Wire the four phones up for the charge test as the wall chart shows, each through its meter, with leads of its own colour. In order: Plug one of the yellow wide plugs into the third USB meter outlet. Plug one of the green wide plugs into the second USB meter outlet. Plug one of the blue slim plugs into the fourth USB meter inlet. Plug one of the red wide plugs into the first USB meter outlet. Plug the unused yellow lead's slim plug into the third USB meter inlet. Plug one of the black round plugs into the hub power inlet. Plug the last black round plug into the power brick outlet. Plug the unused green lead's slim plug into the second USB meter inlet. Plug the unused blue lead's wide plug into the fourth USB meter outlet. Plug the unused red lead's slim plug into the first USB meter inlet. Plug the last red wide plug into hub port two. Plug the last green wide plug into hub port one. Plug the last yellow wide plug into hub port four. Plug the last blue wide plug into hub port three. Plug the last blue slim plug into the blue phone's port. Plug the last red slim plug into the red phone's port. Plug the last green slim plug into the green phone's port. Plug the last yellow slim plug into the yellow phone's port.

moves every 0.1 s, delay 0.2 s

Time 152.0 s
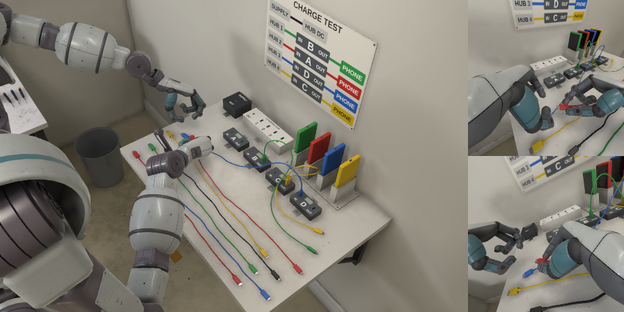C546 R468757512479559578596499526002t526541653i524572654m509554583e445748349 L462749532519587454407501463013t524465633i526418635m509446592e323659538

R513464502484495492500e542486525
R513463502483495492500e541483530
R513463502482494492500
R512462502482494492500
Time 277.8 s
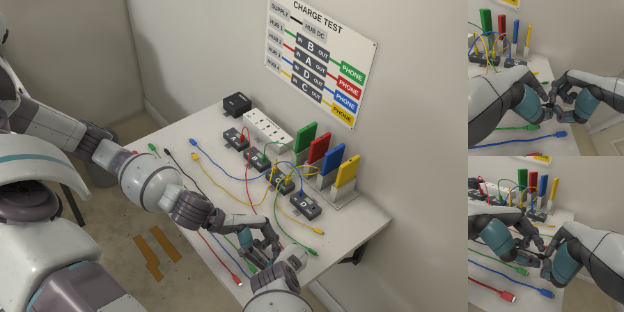C546 R531759393478594526576500565000t524545632i527571635m509556579e510649264 L527756400549566443427495432010t521464653i523421655m508445593e390730484

R500500500
hold
hold
hold
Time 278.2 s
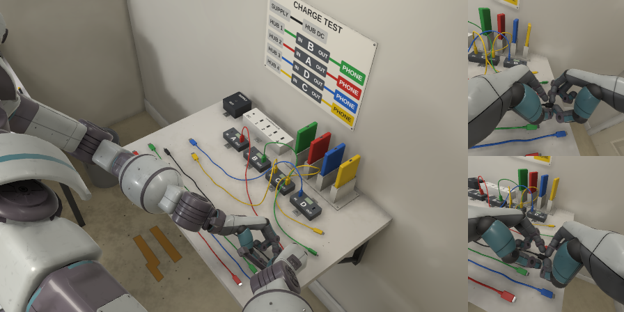C546 R531759393478594526576500565000t524545632i527571635m509556579e510649265 L527756400549566443427495432010t521464653i523421655m508445593e390730484

hold
Lm500501501
hold
Lt500497500i500502500
L500501499501498499500t500494500i500505500
L500501499501497499500m500499500
Lt500495500i501505500
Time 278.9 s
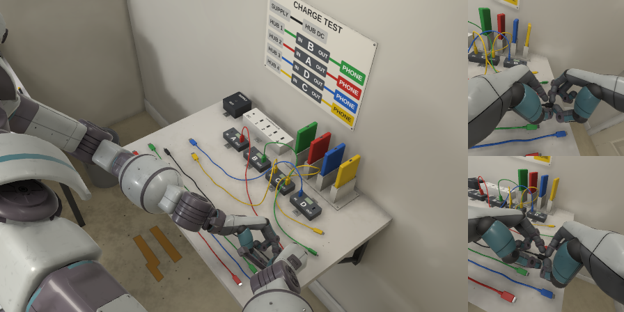C546 R531759393478594526576500565000t524545632i527571635m509556579e510649264 L527756400550566444427496431006t521461653i523423655m508446593e390730484

Lt500495500i501505500
Lt500501500i501506500
L500500500i500506500
Li501507500
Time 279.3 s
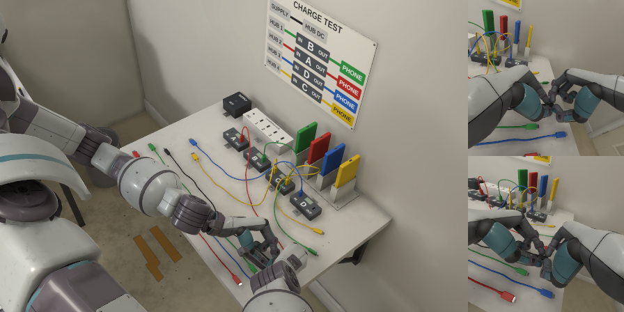C546 R531759393478594526576500565000t525545633i527571635m509556579e510649264 L527756400551566445429497430001t521457654i524427655m508445593e390731483

Lt501497499i501504499
Lt501491498i501507497m500500498
Lt501486496i502512495m500501496
Lt501486496i502514495
